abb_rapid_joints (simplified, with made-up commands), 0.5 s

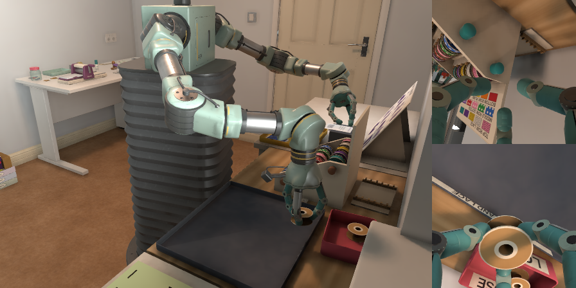R joints 51 54 -58 81 94 -99 -28, 525 -440 90, 8 -7 -99, 17 98 -5, 34, tips 0 -25 145, 22 12 145, -22 12 145. L joints 57 33 -59 67 125 -66 -89, 635 105 182, 22 -79 -58, 56 59 -58, 33, tips 0 25 146, 22 -12 146, -21 -12 146. Torso joints 411. Base. Camera 540 -1203 594, -28 88 -39, 95 31 1
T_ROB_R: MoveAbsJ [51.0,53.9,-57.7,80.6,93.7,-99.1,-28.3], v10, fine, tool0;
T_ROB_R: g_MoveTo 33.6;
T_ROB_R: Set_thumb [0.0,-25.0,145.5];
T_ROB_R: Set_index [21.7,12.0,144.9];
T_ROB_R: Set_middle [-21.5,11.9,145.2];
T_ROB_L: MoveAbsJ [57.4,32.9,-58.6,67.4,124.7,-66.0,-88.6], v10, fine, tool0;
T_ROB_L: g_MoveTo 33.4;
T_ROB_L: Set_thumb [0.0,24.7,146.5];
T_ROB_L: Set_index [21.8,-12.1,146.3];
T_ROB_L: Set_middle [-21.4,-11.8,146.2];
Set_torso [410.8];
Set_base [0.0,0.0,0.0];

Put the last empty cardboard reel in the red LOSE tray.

T_ROB_R: MoveAbsJ [57.1,38.9,-61.7,67.9,76.0,-100.2,13.0], v200, fine, tool0;
T_ROB_R: g_MoveTo 18.7;
T_ROB_R: Set_thumb [0.0,-20.1,144.0];
T_ROB_R: Set_index [14.3,8.6,142.5];
T_ROB_R: Set_middle [-14.5,8.8,143.1];
T_ROB_L: MoveAbsJ [57.4,33.0,-58.6,67.5,124.7,-65.9,-88.5], v10, fine, tool0;
T_ROB_L: g_MoveTo 33.8;
T_ROB_L: Set_thumb [0.0,24.8,146.4];
T_ROB_L: Set_index [21.5,-11.8,146.6];
T_ROB_L: Set_middle [-21.7,-11.9,146.1];
